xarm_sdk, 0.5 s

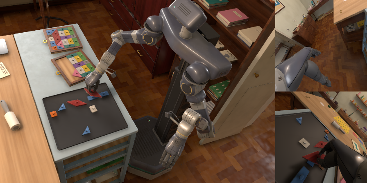R 474 -167 77, 0 1 -100, 98 20 0, 2, tips 15 34 125, 16 58 126, 6 45 65, -10 41 58, -21 41 52. L 310 420 170, 0 0 -100, -87 -50 0, 96, tips 15 12 123, 21 -106 124, 4 -106 125, -13 -107 122, -28 -104 102. Base. Camera 848 786 1296, -39 -52 -75, -88 46 14
right.set_servo_cartesian([474.2, -166.7, 76.9, 179.9, -0.3, 101.8])
right.set_gripper_position(20)
right.move_thumb(14.9, 34.2, 124.5)
right.move_index(15.7, 58.3, 125.9)
right.move_middle(6.5, 44.7, 65.0)
right.move_ring(-10.0, 41.4, 58.3)
right.move_little(-21.4, 40.8, 52.1)
left.set_servo_cartesian([309.5, 420.1, 169.8, 179.9, 0.2, -59.9])
left.set_gripper_position(850)
left.move_thumb(15.1, 12.0, 123.1)
left.move_index(21.1, -105.7, 124.2)
left.move_middle(4.0, -106.2, 125.3)
left.move_ring(-12.5, -106.9, 121.5)
left.move_little(-28.1, -104.4, 102.2)
base.move(0.0, 0.0, 0.0)

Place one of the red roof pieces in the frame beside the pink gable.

right.set_servo_cartesian([497.7, -279.4, 76.8, 179.9, 0.0, 81.5])
right.set_gripper_position(0)
right.move_thumb(15.9, 41.8, 122.4)
right.move_index(16.7, 51.0, 123.8)
right.move_middle(6.5, 45.0, 64.2)
right.move_ring(-10.5, 41.8, 57.9)
right.move_little(-21.1, 40.7, 52.1)
left.set_servo_cartesian([309.5, 420.0, 169.9, 179.9, 0.2, -59.9])
base.move(-0.1, -0.2, 0.0)
